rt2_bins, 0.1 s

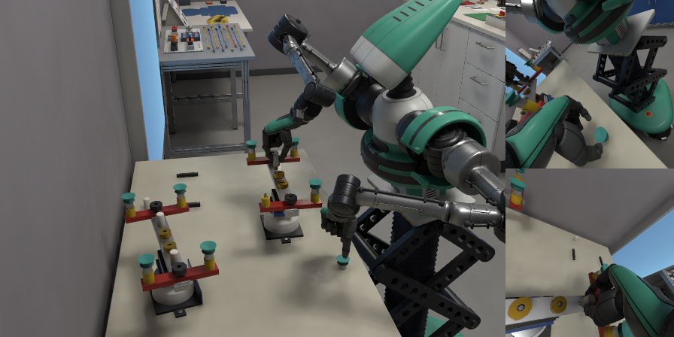R 393 -59 172, 3 -4 -100, 77 -64 5, 3, tips 9 34 123, 16 59 125, 7 45 63, -11 43 55, -22 42 51. L 320 239 68, 0 0 -100, 34 94 0, 29, tips 15 -16 124, 15 -77 125, 7 -43 74, -10 -40 66, -21 -39 59. Base. Camera 788 1195 786, -23 -87 -44, -96 27 -3

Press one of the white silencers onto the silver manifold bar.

0 128 128 128 128 128 128 255 127 122 132 126 134 132 128 129 127 128 128 128 128 128 128 128 128 128 128 128 128 178 128 128 128 128 128 128 128 128 128 128 128 128 128 128 128 128 128 128
